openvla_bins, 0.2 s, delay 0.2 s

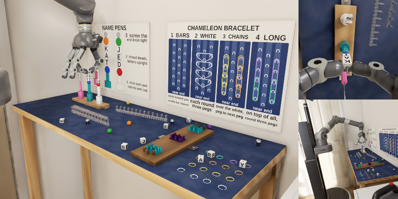R -268 -117 1183, 3 99 14, -68 12 -72, 10, tips 0 -19 157, 30 96 176, 0 14 160, -30 95 176. Base. Camera 336, 0 -97 -26

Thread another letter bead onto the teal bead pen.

128 129 128 128 128 128 19 128 125 129 128 128 128 128 131 129 128 128 128 128 128 128
